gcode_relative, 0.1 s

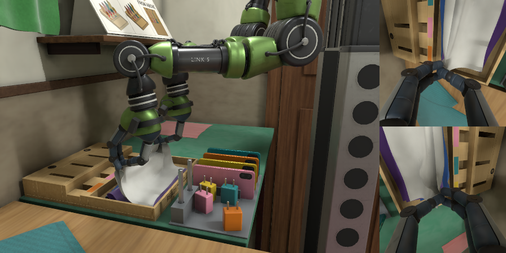R 428 122 103, 44 -9 -89, 87 -19 45, 0, tips 0 -5 141, 12 4 144, -12 3 144. L 472 312 103, 44 -10 -89, -87 19 -45, 0, tips 0 -3 139, 12 -7 144, -12 -5 143. Base. Camera 251 915 350, 11 -96 -25, -99 -11 -1

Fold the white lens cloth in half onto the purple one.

T1 G91 G1 X-6.1 Y1.3 Z6.5 A-0.1 B-0.3 C0.1 S0.0
T2 G91 G1 X-6.5 Y1.5 Z6.4 A-0.1 B-0.6 C0.0 S0.0
